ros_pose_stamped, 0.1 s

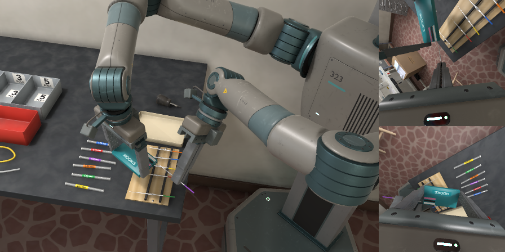R 587 -325 123, -14 -1 -99, 5 -100 0, 109. L 533 -195 125, 53 3 -85, -85 -4 -53, 3. Camera 949 204 844, -54 -49 -68, -72 69 7
right_pose: {position: {x: 0.5868, y: -0.3249, z: 0.1228}, orientation: {x: 0.997, y: 0.025, z: -0.069, w: 0.002}}
right_gripper: {position: 0.1087}
left_pose: {position: {x: 0.5328, y: -0.1954, z: 0.1254}, orientation: {x: -0.695, y: 0.663, z: -0.191, w: 0.201}}
left_gripper: {position: 0.0030}

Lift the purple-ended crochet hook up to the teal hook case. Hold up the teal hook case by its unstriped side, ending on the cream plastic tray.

right_pose: {position: {x: 0.5869, y: -0.3247, z: 0.1229}, orientation: {x: 0.997, y: 0.025, z: -0.069, w: 0.002}}
right_gripper: {position: 0.0987}
left_pose: {position: {x: 0.5332, y: -0.2004, z: 0.1244}, orientation: {x: -0.699, y: 0.660, z: -0.190, w: 0.198}}
left_gripper: {position: 0.0000}
